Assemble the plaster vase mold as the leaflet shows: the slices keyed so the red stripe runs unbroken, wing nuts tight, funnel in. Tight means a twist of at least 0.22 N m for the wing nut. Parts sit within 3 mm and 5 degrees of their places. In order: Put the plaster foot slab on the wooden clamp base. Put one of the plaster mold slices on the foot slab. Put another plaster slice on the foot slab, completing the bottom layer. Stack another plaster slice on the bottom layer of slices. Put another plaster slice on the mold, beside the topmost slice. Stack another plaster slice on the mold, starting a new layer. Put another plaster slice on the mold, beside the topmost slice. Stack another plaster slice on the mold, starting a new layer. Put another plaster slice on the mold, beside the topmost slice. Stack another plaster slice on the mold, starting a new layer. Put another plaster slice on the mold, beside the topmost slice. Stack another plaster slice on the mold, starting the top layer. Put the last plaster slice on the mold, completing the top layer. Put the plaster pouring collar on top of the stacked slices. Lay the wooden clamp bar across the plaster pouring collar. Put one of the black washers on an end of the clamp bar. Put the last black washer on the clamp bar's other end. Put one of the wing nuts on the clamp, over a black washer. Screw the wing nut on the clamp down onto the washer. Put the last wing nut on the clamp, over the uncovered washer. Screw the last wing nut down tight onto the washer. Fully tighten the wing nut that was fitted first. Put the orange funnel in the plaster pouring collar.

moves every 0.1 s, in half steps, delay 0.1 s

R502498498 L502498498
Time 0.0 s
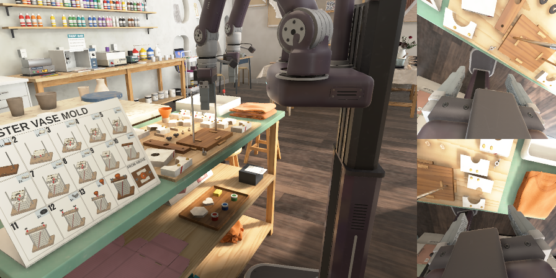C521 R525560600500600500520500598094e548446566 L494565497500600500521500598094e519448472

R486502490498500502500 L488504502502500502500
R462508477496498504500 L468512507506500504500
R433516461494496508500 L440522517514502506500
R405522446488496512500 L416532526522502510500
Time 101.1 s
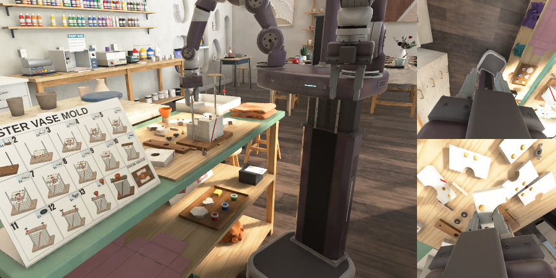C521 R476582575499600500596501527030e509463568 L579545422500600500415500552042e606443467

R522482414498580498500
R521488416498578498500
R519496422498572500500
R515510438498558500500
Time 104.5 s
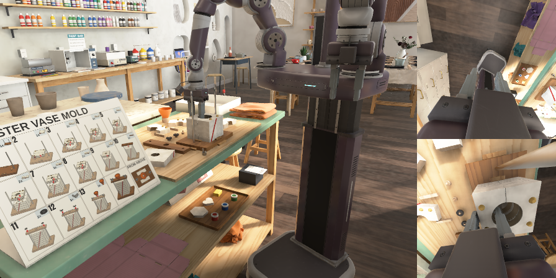C521 R481592548499600500585501447038e505469552 L579546422500600500415500552042e606443467

R502462502
R500446502500492500500
R496442506500478500500
R486456512500458500513
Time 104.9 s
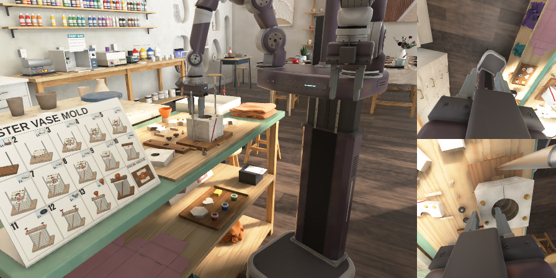C521 R481584548499600500587501451038e510462553 L579546422500600500415500552042e606443467

R478478516500438498500
R472496519500424498500
R472504521500420500500
R472508521500420500500
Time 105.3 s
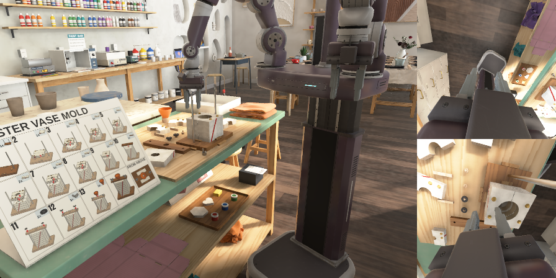C521 R476580552500600500600500496038e509462556 L579546422500600500415500552042e606443467

R474510522500420500500
R474510522500420500500
R474510520500418500500
R472510519500418500500
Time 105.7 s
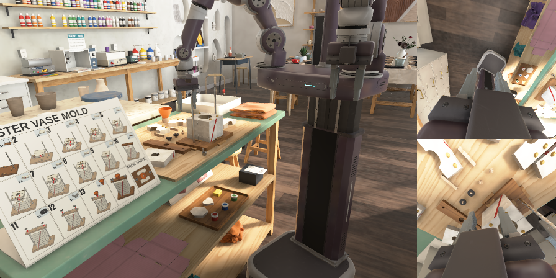C521 R469583556500600500585500553051e504466558 L579545422500600500415500552042e606443467

R472512521500420502500
R474512522500420502500
R474510522500420500500
R474510522500420500500
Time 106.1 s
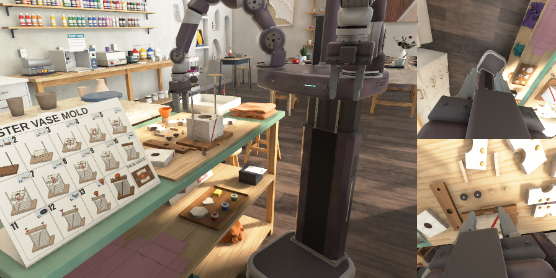C521 R463585560500600500539500592051e500470561 L579545422500600500415500552042e606443467

R474512520500420500500
R474512520500420502500
R474512522500418502500
R474510522500418502500
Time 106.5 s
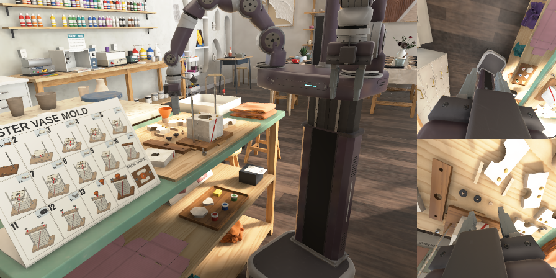C521 R456588565500600500480500598051e496475563 L579545422500600500415500552042e606443467

R474510522500420500500
R474512520500420500500
R474512520500420502500
R474512522500420502500
